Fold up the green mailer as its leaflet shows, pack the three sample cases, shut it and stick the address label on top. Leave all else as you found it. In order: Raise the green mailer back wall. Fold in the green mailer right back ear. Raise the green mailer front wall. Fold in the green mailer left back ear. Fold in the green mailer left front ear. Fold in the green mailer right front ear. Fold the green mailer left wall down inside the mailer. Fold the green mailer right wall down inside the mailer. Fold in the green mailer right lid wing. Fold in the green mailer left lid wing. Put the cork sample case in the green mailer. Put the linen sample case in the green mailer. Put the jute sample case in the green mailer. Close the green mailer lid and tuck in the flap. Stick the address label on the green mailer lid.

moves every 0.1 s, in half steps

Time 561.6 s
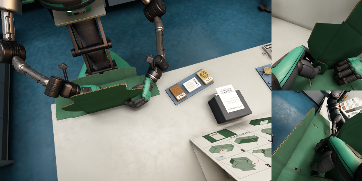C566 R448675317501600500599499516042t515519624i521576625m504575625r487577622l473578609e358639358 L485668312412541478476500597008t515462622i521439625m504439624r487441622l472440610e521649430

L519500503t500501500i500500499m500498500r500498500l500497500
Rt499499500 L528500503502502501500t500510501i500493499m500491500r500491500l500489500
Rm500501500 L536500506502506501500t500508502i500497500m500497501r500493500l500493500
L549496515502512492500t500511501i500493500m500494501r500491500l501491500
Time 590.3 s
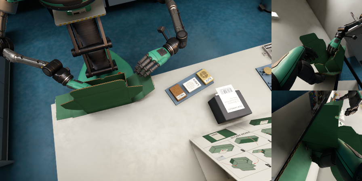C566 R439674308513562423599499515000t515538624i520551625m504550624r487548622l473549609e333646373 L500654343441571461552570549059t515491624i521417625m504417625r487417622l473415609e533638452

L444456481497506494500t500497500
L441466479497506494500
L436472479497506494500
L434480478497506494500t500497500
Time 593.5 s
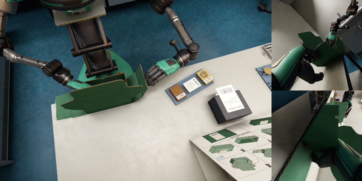C566 R439674308513562423599499515000t515538624i520551625m504550624r487548622l473549609e333646373 L510662333445572458566569530047t514484624i521422625m504422625r487421622l473420609e529641435

L440498477496502500500
L439498479496504500500
L438496480496506498500e493508492
L435498481498506499500e494506490
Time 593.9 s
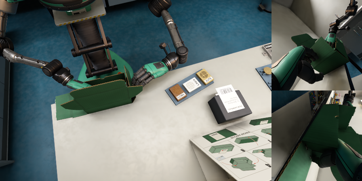C566 R439674308513562423599499515000t515538624i520551625m504550624r487548622l473549609e333646373 L497661329444571457568569526047t514484624i521422625m504422625r487421622l473420609e527643433

L438498480498506495500
L438500480500508487500
L442500480501510478500
L457506484501506469500
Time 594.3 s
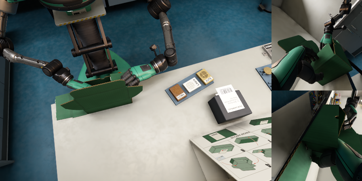C566 R439674308513562423599499515000t515538624i520551625m504550624r487548622l473549609e333646373 L486661326448576460575563522047t514484624i521423625m504422625r487421622l473420609e526643429

L474510489502502462500t501498500i500501500m500502500r500503500l500503500
L486512492503500461500t501496500m500501500
L492512494503498461500t501487499i500507500m500503500
L494514494498498461500t501483497i500509499m500504499r500504500l500504500
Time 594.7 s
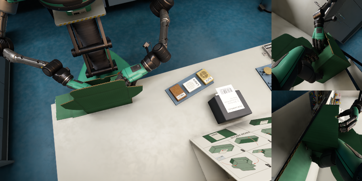C566 R439674308513562423599499515000t515538624i520551625m504550624r487548622l473549609e333646373 L483663325474588461591536522040t515479624i521425625m504424625r487424622l472422609e529638427

L494516494496498461500t501491499i500505500m500502500r500504500
L494518494493498462500t500496499m500501500r500505500l500504500
L494522494493498462500e511480497
L496526495491500461500t500496500i500503500m500502500r500503500l500503500
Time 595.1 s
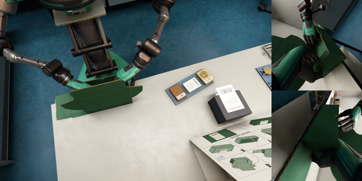C566 R439674308513562423599499515000t515538624i520551625m504550624r487548622l473549609e333646373 L482666325500590456597511522036t515477623i521428625m504426625r487429622l472427609e531634427

L499526497489502462500
L501528498487504466500t500495500r500502500l500502500
L504528497483506468500t500494499i500503499m500502500r500502500l500502500
L505526498481508472500t501493499i500505499m500502500r500502500l500502500
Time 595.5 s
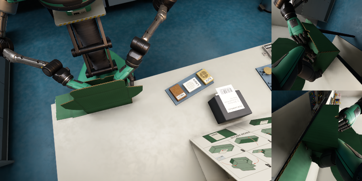C566 R439674308513562423599499515000t515538624i520551625m504550624r487548622l473549609e333646373 L483671325520581445598489518030t515474624i520430625m504428625r487432622l472430609e532633427

L505524498482508479500t501493499i500505499m500503500r500502500l500502500
L506518497487506486500t501492499i500505500l500502500
Lt500492498i500506499m500503499r500502500l500502500
L506508497499502497500t500491498i500508499m500503500r500502500l500502500
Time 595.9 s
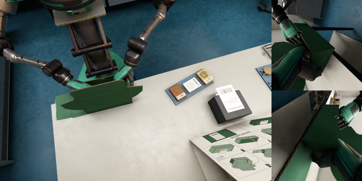C566 R439674308513562423599499515000t515538624i520551625m504550624r487548622l473549609e333646373 L484672325524575438597482516025t515471623i520431625m504432624r487434622l472432609e533633430

Lt500490497i501509498r500502500l500502500
L506508497501500498500t500489497i501510498m500502500
L509508496500500500500t500488497
L508508498499500506500t500487496i500511497m500502499r500501500
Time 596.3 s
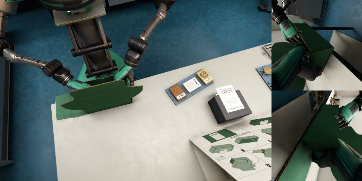C566 R439674308513562423599499515000t515538624i520551625m504550624r487548622l473549609e333646373 L484672325524574437597483516022t516470623i521431625m504434624r487436622l472434609e533633430

L506506497497500514500t500486496i500512497m500502499l500501500
L506506497497500519500t501485496i500513497m500503499r500501500
L507504495498500521500
L507504495498500521500t502484495i499515496m500502500r500501500l500501500
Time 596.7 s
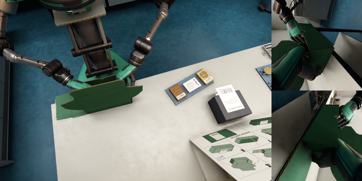C566 R439674308513562423599499515000t515538624i520551625m504550624r487548622l473549609e333646373 L485672325514575435599496516019t515468623i521432625m504436624r487437622l472435609e534634434

L506504497496500520500t502483494i499517495m500503499r500501500l500502500
L505504496496500520500t503482494i499517495m500504499r500501500
L505502496498500521500
L503500495497500523500t504481493i500516495m500505498r500501500
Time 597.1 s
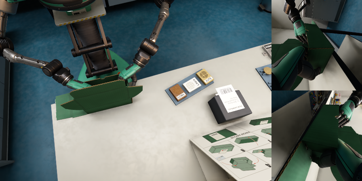C566 R439674308513562423599499515000t515538624i520551625m504550624r487548622l473549609e333646373 L485672325503574433598511517013t514465622i521437624m504437623r487438622l472436609e534635437

L500502496496500520500t504480493i500515495m500506498r500502500l501501500
L500502496498500512500t504479492i499514495
L498500495499502506500t505478492i499513496m500505499r500502500l500502500
L496500495t505478491i499512496m501506498r500505498
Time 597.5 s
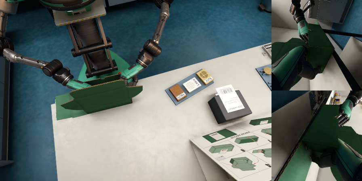C566 R439674308513562423599499515000t515538624i520551625m504550624r487548622l473549609e333646373 L486672325498573431597518516005t514462622i521443623m504441623r487440622l472437609e533636439

Lt505477490m501506498r501506498
L494502494502500501500t505475489i500511496l500502500
L494504494502500492500t506474488m500506498
L493508496505500482500t506473487i500512495l501502500
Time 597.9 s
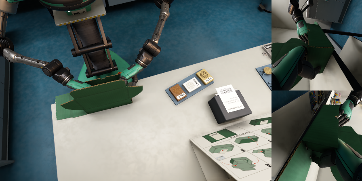C566 R439674308513562423599499515000t515538624i520551625m504550624r487548622l473549609e333646373 L486672325500573432597515516004t514462622i521444623m505442623r488441621l473438609e534636438

L493510496504500480500t506472487i499513495l500502500
L493514496504500480500t506471486i499513494
L495516497503500481500i498514494l500502500
L496518495503500486500t506470484i499515493m500506497r500503499
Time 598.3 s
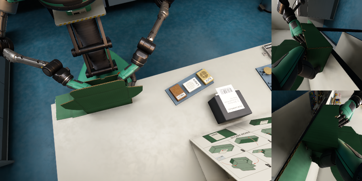C566 R439674308513562423599499515000t515538624i520551625m504550624r487548622l473549609e333646373 L486672325511573432599500517004t514462622i521443624m504443623r488443621l473440609e534634436

L496522495502500492500t507469484i499516493l500502500
L496526495t507468483m500506497
L497530496503500499500t506466481m500505498r500503499
L497534496503502499500
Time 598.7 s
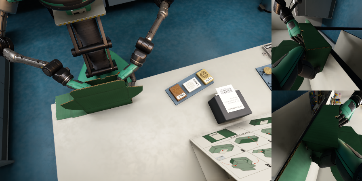C566 R439674308513562423599499515000t515538624i520551625m504550624r487548622l473549609e333646373 L486673325514571431598496517003t513461622i520443624m504443622r488444621l473442609e534634436

L497538496
L497540494504500502500
hold
hold
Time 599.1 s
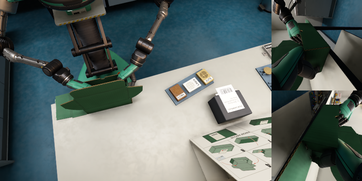C566 R439674308512562423599499515000t515538624i520551625m504550625r487548622l473549609e333646373 L486674325514571431598497517003t512461622i520443624m504443623r488444621l473442609e534634437

hold
L497530494t504482493i500509497m501503499r500502500
L497526494t501500500i500501500m500501500r500501500
L497520494504502502500t500501500i500499500m500499500r500499500l500499500
L498512495t501500500i500498500m499498500r500498500l500498500
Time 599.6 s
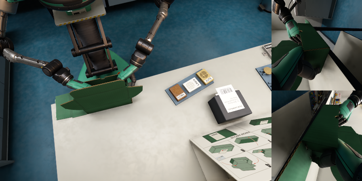C566 R439674308513562423599499515000t515538624i520551625m504550625r487548622l473549609e333647373 L485675325513572432599497517007t511466623i520443624m504443623r488444621l473442609e534635436

L501506494501500503500t501499499i500497500m500497500r500496500l500497500
L501502494t501500499i500497500m500496500r500496500l500496500
L501496494499500502500t501501499m500498500r500496500
L500490496501502503500t501502499i500498500m500498500r500496500l500496500
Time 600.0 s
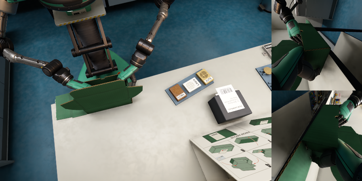C566 R439674308513562423599499515000t515538624i520551625m504550625r487548622l473549609e333647373 L485674325513573433599498517013t511467622i520439624m504439623r488439621l473438609e534635436

L500482496507500504500t502510501i500492501m500492502r500490500l500490500
L501476498513500505500t503512502i501491501m500491502r500490501l500490500
L501470498520500504500t502508502i501492501m500492502l499492500
L501468498525500504500
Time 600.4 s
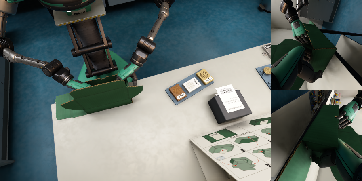C566 R439674308513562423599499515000t515538624i520551625m504550624r487548622l473549609e333646373 L485669325510579440599500516032t514478624i521431625m503431625r488429622l473427609e534633433

L499468497528498506500t501504501i500494501m500494501r500495500l500494500
L499466497530496507500
L499466497533492506500
L498466499535490507500
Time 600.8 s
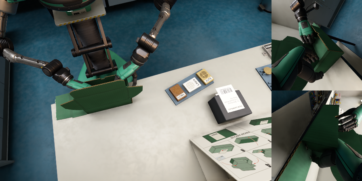C566 R439674308513562423599499515000t515538624i520551625m504550624r487548622l473549609e333646373 L485662326508590458598500519041t515481625i521425626m503425626r488424622l473422609e533630425

L495468497536490508500e489476453
L488470496536490508500
L464478490537492506500
L442494485537494504500
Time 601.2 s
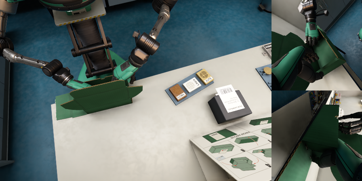C566 R439674308513562423599499515000t515538624i520551625m504550624r487548622l473549609e333646373 L481656327505599484597500526042t515482625i521425626m503425626r488424622l473422609e529625414

L437520482530498503500
L447548485521500502500
L471572491511500501500
L490584493
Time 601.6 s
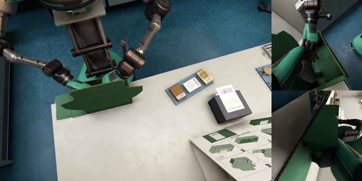C566 R439674308513562423599499515000t515538624i520551625m504550625r487548622l473549609e333646373 L470664325503600501596496526042t515482625i521425626m503425626r488424622l473422609e520628405

L500576496
L502556496
L502538496
L501528498
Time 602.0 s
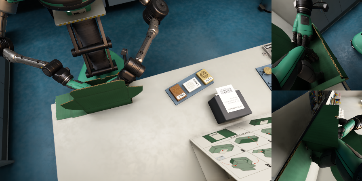C566 R439674308513562423599499515000t515538624i520551625m504550625r487548622l473549609e333646373 L470676325503600500596497526041t515482625i521426625m504425625r488424622l473422609e519632406

L503526499i500498500m501499500
L505526498m501498500
hold
Li500496501m500497501
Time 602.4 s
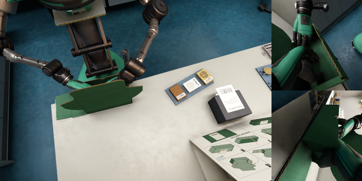C566 R439674308513562423599499515000t515538624i520551625m504550625r487548622l473549609e333646373 L469676325501600500596499526041t515482625i521427625m504426625r488424622l473422609e519633406

R500522496505502503500
R502514492516508504500 Li500495502m500497501
R503506490524512506500t501516494i500492497m500498499
R504502488527512505500t500505498i500497499m500499499r500499500 Li500494501m500496501
